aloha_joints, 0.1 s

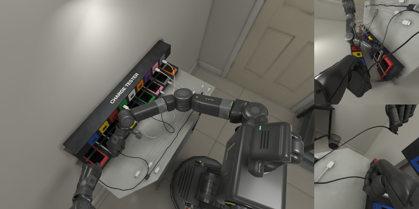R joints 76 8 -71 56 95 -57 -31, 574 86 53, -8 16 -98, 34 93 13, 0, tips 16 39 106, 19 52 109, 7 45 63, -11 43 56, -22 42 51. L joints 81 48 -62 75 111 -61 -100, 629 226 199, 69 -16 -71, 23 97 0, 5, tips 17 -33 106, 18 -60 108, 6 -45 63, -10 -43 56, -22 -42 50. Torso joints 278. Base. Camera 292 243 1049, 17 -44 -88, -94 -35 -1
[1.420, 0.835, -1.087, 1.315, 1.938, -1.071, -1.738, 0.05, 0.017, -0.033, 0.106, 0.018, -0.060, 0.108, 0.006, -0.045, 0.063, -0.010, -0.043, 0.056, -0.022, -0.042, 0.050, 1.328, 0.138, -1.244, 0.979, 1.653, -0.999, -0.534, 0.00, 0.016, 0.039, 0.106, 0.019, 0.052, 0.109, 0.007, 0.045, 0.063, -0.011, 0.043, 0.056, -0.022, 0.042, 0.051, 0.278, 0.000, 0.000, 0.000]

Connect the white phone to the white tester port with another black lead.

[1.420, 0.833, -1.088, 1.311, 1.938, -1.072, -1.740, 0.00, 0.016, -0.037, 0.104, 0.019, -0.055, 0.105, 0.006, -0.045, 0.063, -0.010, -0.043, 0.056, -0.021, -0.042, 0.050, 1.334, 0.125, -1.230, 0.928, 1.665, -1.010, -0.573, 0.00, 0.022, 0.066, 0.085, 0.026, 0.027, 0.086, 0.007, 0.045, 0.063, -0.011, 0.043, 0.056, -0.022, 0.042, 0.051, 0.278, 0.000, 0.000, 0.000]
